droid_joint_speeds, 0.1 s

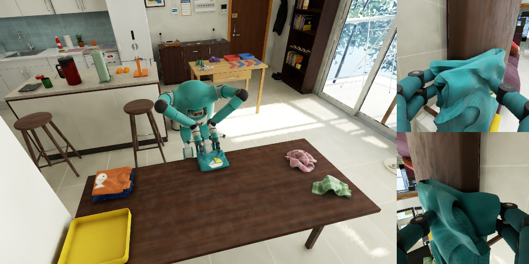R joints 139 43 -123 122 28 -75 -47, 590 -60 3, 85 3 -52, -52 -1 -85, 66, tips 0 -44 145, 12 40 147, -12 38 147. L joints 139 44 -123 123 -152 75 133, 587 62 3, 85 -3 -53, 53 0 85, 67, tips 0 45 145, 12 -40 147, -12 -38 146. Torso joints 310. Base. Camera 1640 -256 959, -81 14 -58, 20 98 -5

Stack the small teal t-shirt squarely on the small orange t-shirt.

[0.00, 0.00, 0.00, 0.00, 0.00, 0.00, 0.00, 0.55, 0.000, 0.010, 0.000, 0.000, -0.014, 0.000, 0.000, -0.014, 0.000, 0.00, 0.00, 0.00, 0.00, 0.00, 0.00, 0.00, 0.54, 0.000, -0.015, 0.000, 0.000, 0.014, 0.000, 0.000, 0.013, 0.000, 0.000, 0.000, 0.000, 0.00]
